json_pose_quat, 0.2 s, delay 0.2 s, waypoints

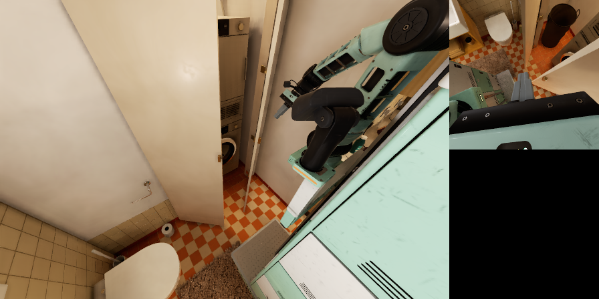R 477 -96 1350, 23 54 -81, 96 -24 11, 0. Camera 61 494 1756, 61 -39 -69, -55 -83 -1
{"arm": {"position": [0.477, -0.096, 1.350], "rotation": [0.142, -0.739, -0.600, -0.271], "gripper": 0.000}}

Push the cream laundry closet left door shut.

{"arm": {"position": [0.491, 0.006, 1.342], "rotation": [0.149, -0.734, -0.608, -0.263]}}
